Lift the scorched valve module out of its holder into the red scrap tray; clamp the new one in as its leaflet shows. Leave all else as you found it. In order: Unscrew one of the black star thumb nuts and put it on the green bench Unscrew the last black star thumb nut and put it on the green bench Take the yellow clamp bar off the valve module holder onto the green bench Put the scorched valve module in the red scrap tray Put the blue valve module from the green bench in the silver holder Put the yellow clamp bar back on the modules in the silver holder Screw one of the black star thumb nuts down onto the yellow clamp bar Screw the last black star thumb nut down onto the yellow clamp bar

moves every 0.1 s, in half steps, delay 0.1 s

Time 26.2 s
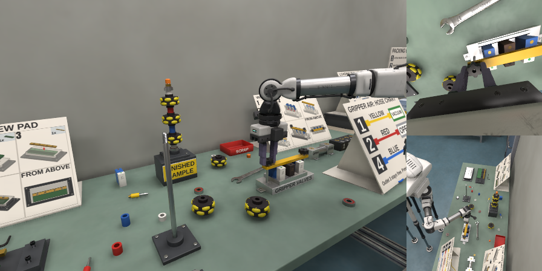C516 R551578413499600499584501554029e634516378

R499500503504376498500
R498500501504378498500
R501500502504378498500
R501500502502378499500
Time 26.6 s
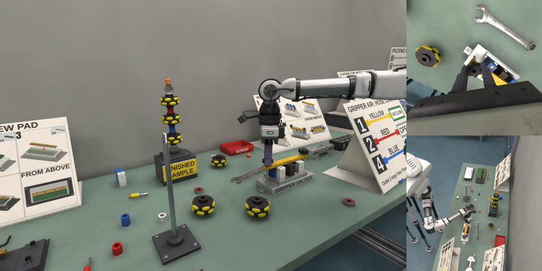C516 R551578413499600499511501599029e634517379

R501500502502378499500
R498500501502378499500
R498500501502376499500
R500500500503376501500
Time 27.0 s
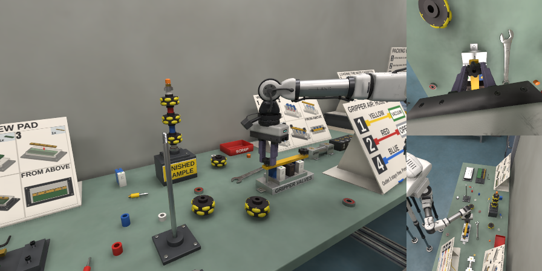C516 R551578413500600499429501571029e634519379

R500500500503378501500
R500500500502378499500
R500500500502378499500
R500500500502378499500
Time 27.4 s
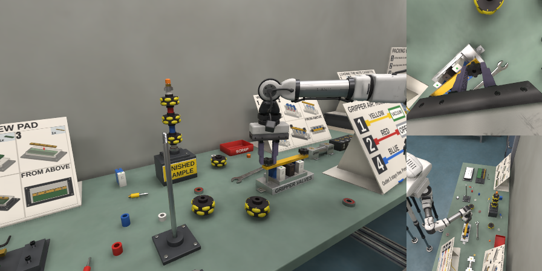C516 R551578413500600500401500489029e634520379

R500500500502386499514
R500500500502426499511
hold
hold
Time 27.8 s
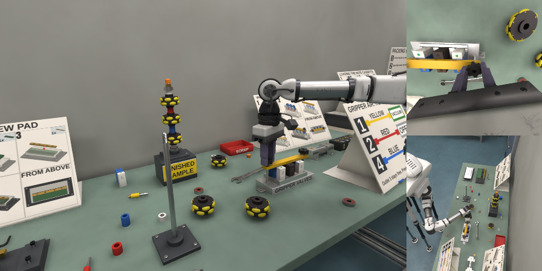C516 R551578413500600500428500431029e634521379

hold
R501500502500500500500
R501500502500508500500
R500500500500548500500e502504499
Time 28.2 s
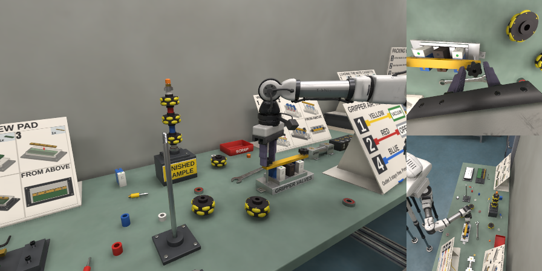C516 R551578414500600500428500431040e634521379

R499500498501592502500
R500500500501614502500
R500500500500620500500e501496502
R500500500498620501500
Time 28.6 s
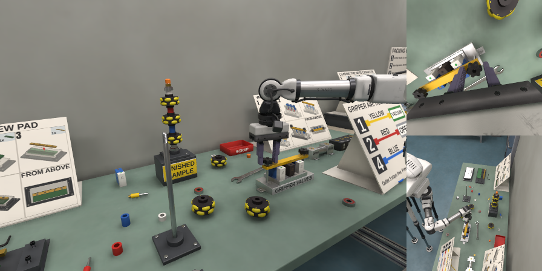C516 R551578414500600501401500489040e634520379

R498500501501620502500
R500502500501620502500
R500500500501620502500
R500500500500620500500
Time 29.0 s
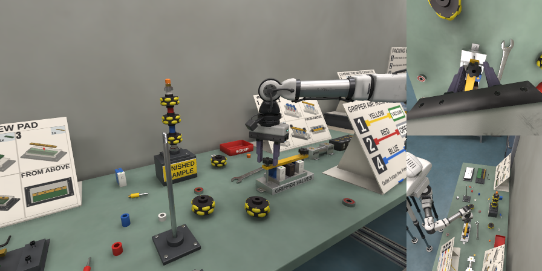C516 R551578414499600500428499570040e634519379

R500500500498620501500
R500500500499620503500
R500500500501620502500e501496497
R500500500500620500500
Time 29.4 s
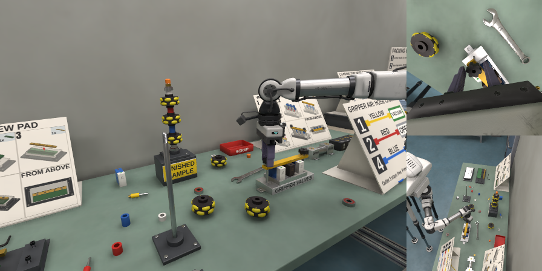C516 R551578414499600500508500600040e634517379

R500498500500620500500
R500498500500620500500
R500500500501620502500e502496499
R500500500501620502500
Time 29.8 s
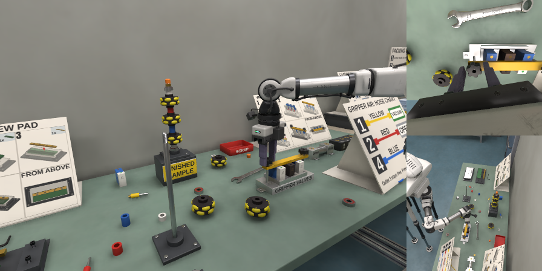C516 R551578414500600500582500558040e634515378

R500500500501618502500
R500500500500618500500
R500500500498620501500
R500502500498620501500
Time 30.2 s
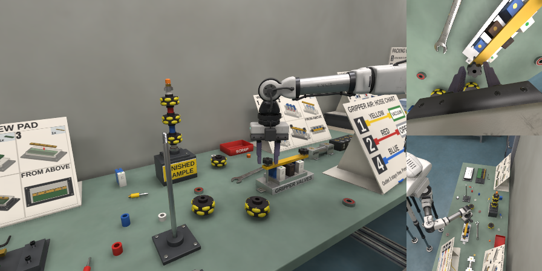C516 R551578414500600500597500475040e634513378

R500500500501620502500e499490498
R500500500501620502500
R500500500500612500460
R500500500500572500500
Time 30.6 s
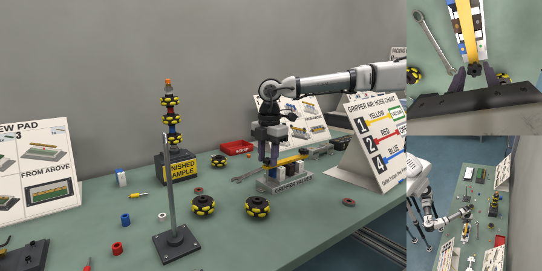C516 R551578414499600501543501410040e634511378

hold
hold
hold
R501500502500500500500
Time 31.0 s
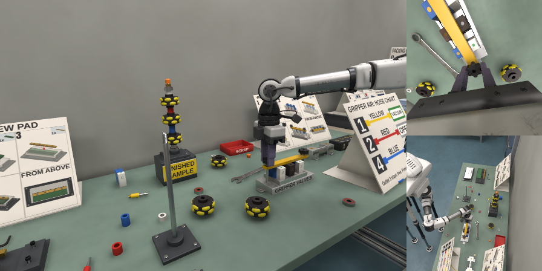C516 R551578413500600501523501403029e633509378

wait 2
R500500500500450500500
R500500500500400500500
R501500502499380498500e504522503
R501500502499378498500
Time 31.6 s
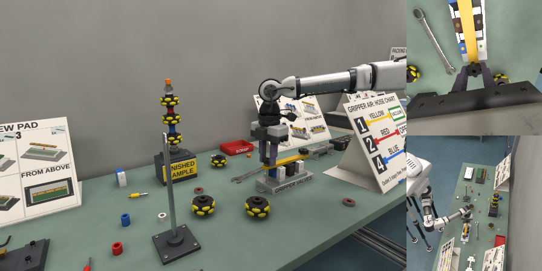C516 R551578413499600501564501423029e634510378

R501500502499378498500
R501500502501378497500
R501500502501378497500
R501500502501378497500
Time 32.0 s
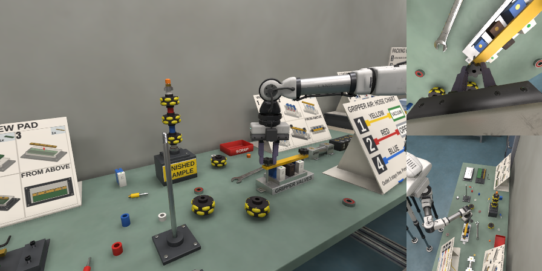C516 R551578413499600500600501501029e634514378

R501500502501378497500
R499500503501378497500
R499500503503376496500e499512503
R499500503504376498500
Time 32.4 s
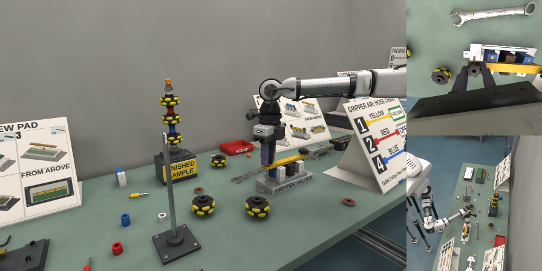C516 R551578413499600499562501578029e634516378

R499500503504378498500
R499500503504378498500
R498500501502378499500
R498500501502378499500
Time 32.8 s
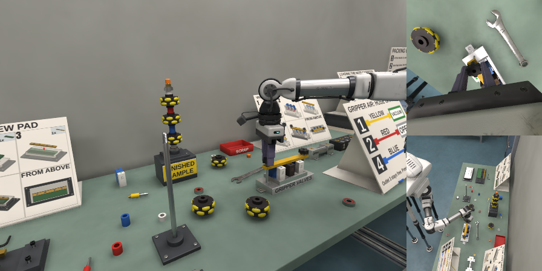C516 R551578413500600499478501598029e634518379

R498500501502376499500
R498500501503376501500
R500500500503378501500
R500500500503378501500
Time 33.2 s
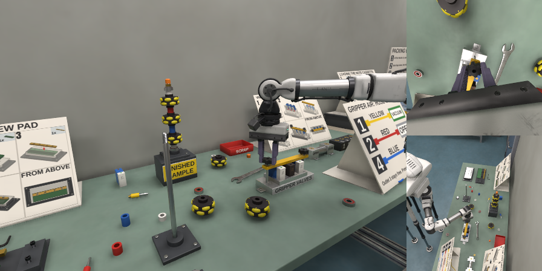C516 R551578413500600499410500544029e634519379

R500500500503378501500e500514500
R500500500503378501500
R500500500502378499500
R500500500502386499515
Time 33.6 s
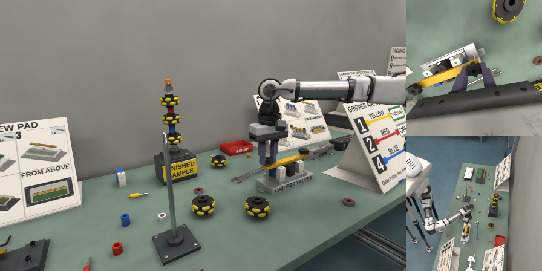C516 R551578413500600500409500458029e634521379

R500500500500426500511
hold
hold
hold
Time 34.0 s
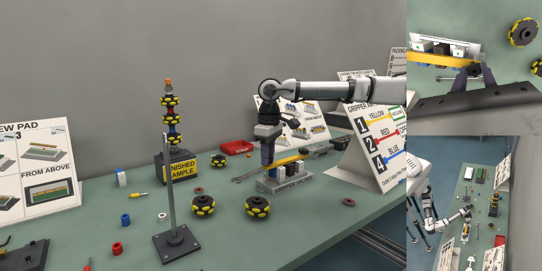C516 R551578413500600500436500423039e634522379

R500500500500500500500
R500500500500508500500
R500500500500548500500
R500500500501592502500
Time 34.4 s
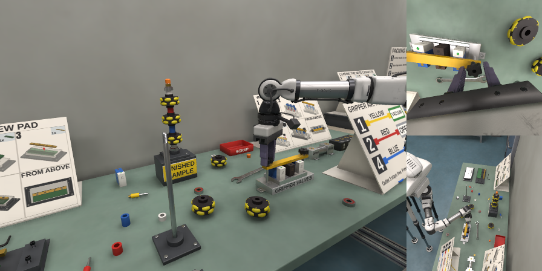C516 R551578413500600500431500427040e634521379

R500500500501614502500e501500497
R500498500500620500500
R500498500500620500500
R500498500501620502500e501494502
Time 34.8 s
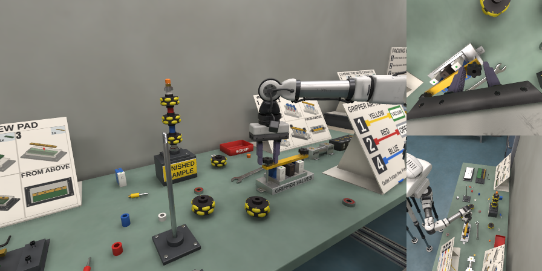C516 R551578414500600500400500501040e634521379

R500502500501620502500
R500502500499620503500
R500502500499620503500
R500498500500620500500
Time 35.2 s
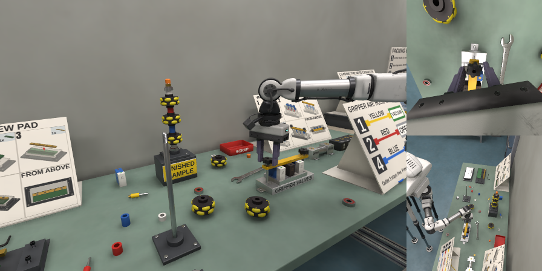C516 R551578413499600500437499577040e634519379

R500500500500620500500
R500500500501620502500e502500499
R500500500501620502500
R500500500500620500500
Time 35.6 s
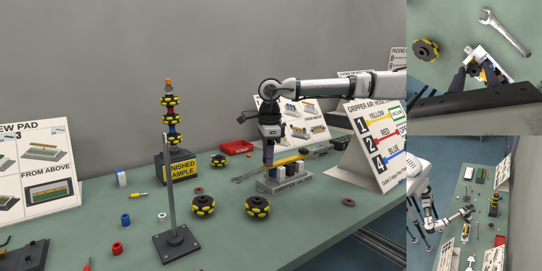C516 R551578414500600501519499598040e634518379

R500500500498620501500
R500500500501620502500
R500500500501620502500
R500500500500618500500
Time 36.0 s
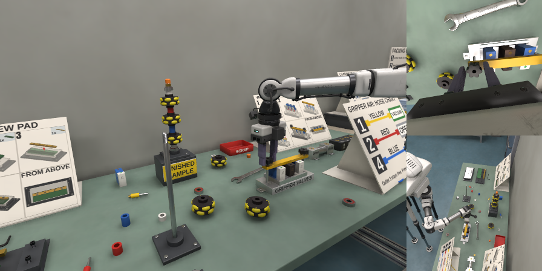C516 R551578413500600501592500538040e634515378

R500500500500620500500
R500500500500620500500
R500500500501620502500e501492497
R500500500501620502500
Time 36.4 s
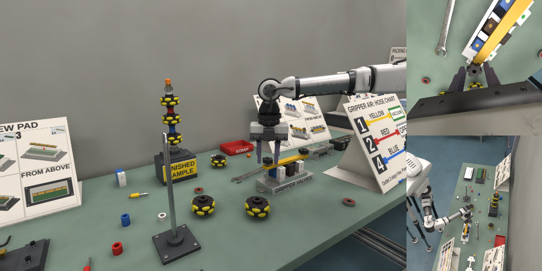C516 R551578414500600500593500464040e634512378

R500500500499620503500
R500498500498610501460
R500500500500570500500
R500500500500528500500
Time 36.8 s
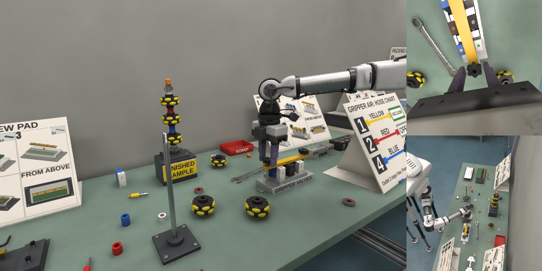C516 R551578414500600500538500407040e633510378

hold
hold
hold
R500500500500492500500
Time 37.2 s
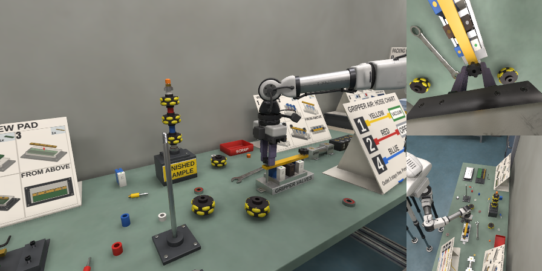C516 R551578413500600500533500405030e633509378

R500500500500452500500
R500500500500408500500
R500498500500386500500e501518502
R500498500502382499500
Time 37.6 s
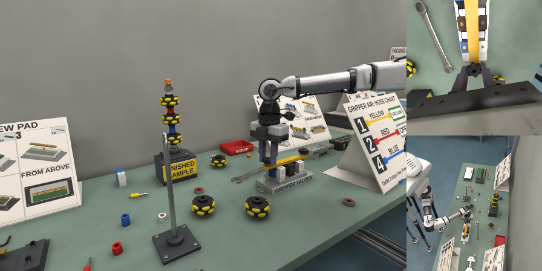C516 R551578413499600500570501429029e634511378

R500498500502382499500
R501498502501382497500
R501498502501382497500
R501498502502382499500
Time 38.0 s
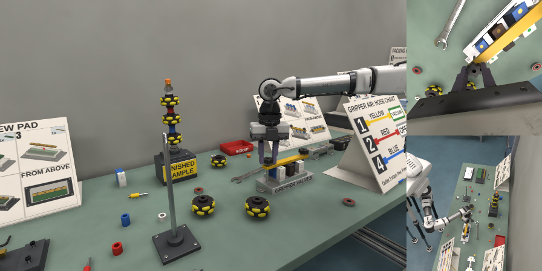C516 R551578413499600500600501507029e634514378

R500498500502382499500e499516503
R500498500501382497500
R500498500502382499500
R501496502502382499500
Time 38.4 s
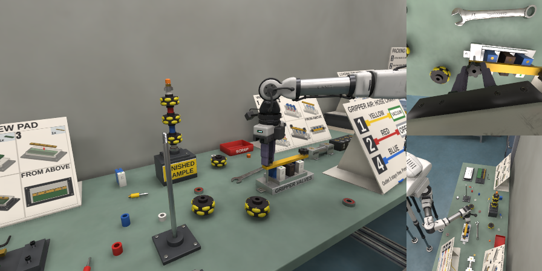C516 R551578413499600499560501580029e634517378

R501496502502382499500
R500496500504382498500
R500496500504382498500
R500496500502382499500
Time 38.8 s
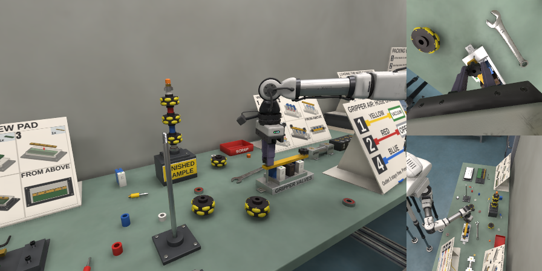C516 R551578413499600499478500598029e634518379

R500496500502382499500e500508500
R500496500502382499500
R500496500502382499500
R500494500502382499500
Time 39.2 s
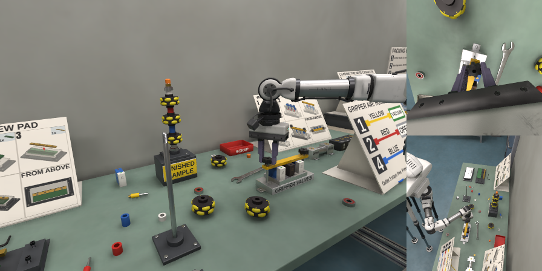C516 R551578413500600499412500547029e634520379

R500494500503382501500
R500494500503390501500
R500496500502430499500
R500502500499474498500
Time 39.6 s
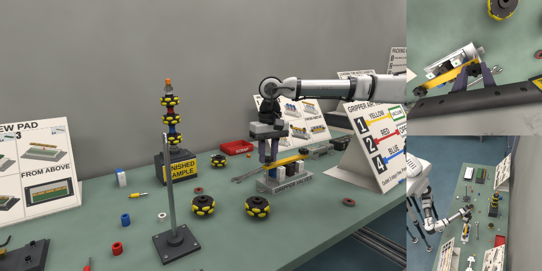C516 R551577413499600501405499469029e634521379

hold
R500500500500500500500
R500498500
R500486500
R497472499500506500500
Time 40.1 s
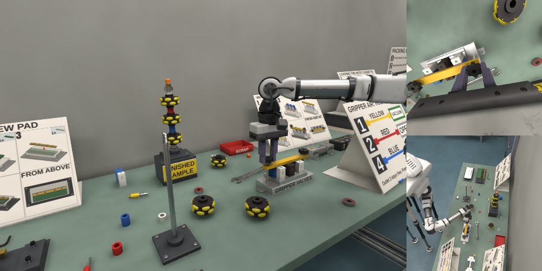C516 R551577414500600500406500465029e634521379

R483470497500532500500
R468478493500560500500
R455488491500580500500e469492524
R451496490501590502500e463492525
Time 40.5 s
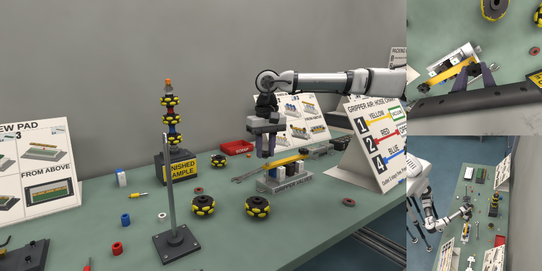C516 R547571413500600500401500486029e631517380

R449500491499594503500e460488524
R449502491499596503500e464490522
R448504490501596502500
R450514489501594502500
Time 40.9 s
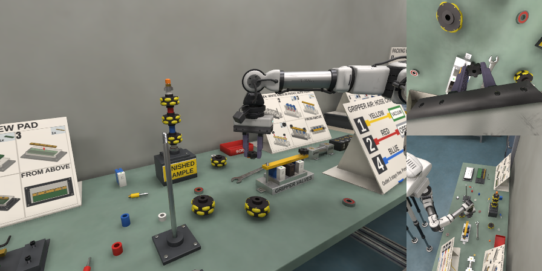C516 R537571411500600500414500551029e623515386

R455538491501584502500
R464562495500568500500
R479582497500540500500
R493592499
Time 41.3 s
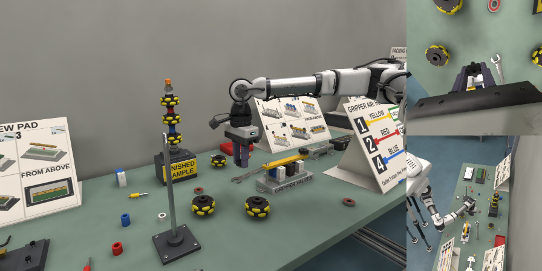C516 R527579409500600500459500591029e615516390

R500586500
R500568500501500502500
R500546500
R500532500500500500514
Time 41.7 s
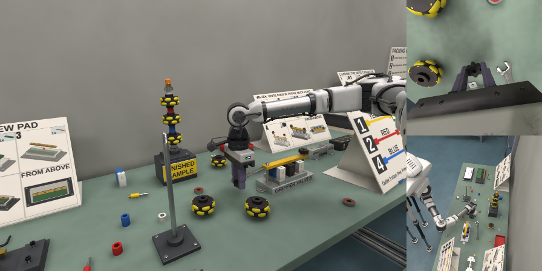C516 R526596409500600500465500594029e614524391

R500516500500500500512
hold
hold
hold
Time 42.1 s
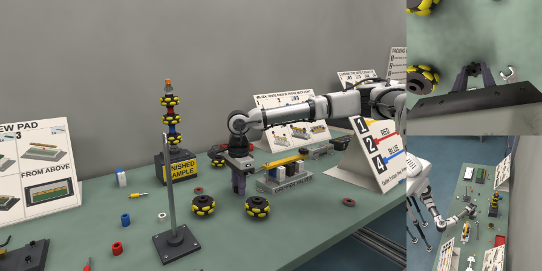C516 R526600409500600500465500594030e614526391

hold
hold
hold
R500484500
R500466500
